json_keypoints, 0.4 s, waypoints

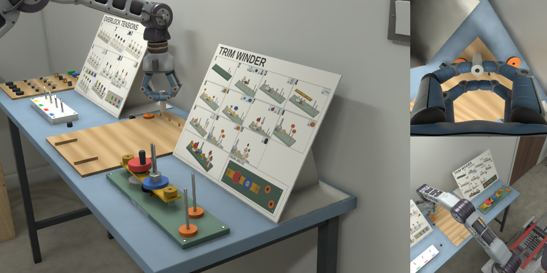R 389 -700 881, 0 0 -100, -64 -77 0, 11, tips 18 -15 130, 18 12 130, -18 6 127, -18 -5 127. Base. Camera -1006 -37 1335, 81 -47 -35, -51 -86 -4
{"arm": {"points": [388.0, -699.5, 1000.6, 398.6, -688.0, 880.6, 378.6, -711.9, 880.6], "thumb": [18.2, -15.1, 130.1], "index": [18.4, 12.0, 130.4], "middle": [-18.4, 5.5, 127.2], "ring": [-18.4, -5.4, 126.9]}, "base": [0.0, 0.0, 0.000]}

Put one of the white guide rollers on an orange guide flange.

{"arm": {"points": [310.4, -657.2, 1021.9, 317.4, -649.9, 901.9, 304.5, -665.2, 901.9], "thumb": [18.5, -10.4, 127.2], "index": [18.4, 2.9, 125.5], "middle": [-18.4, 2.6, 125.3], "ring": [-18.4, -2.6, 125.9]}}
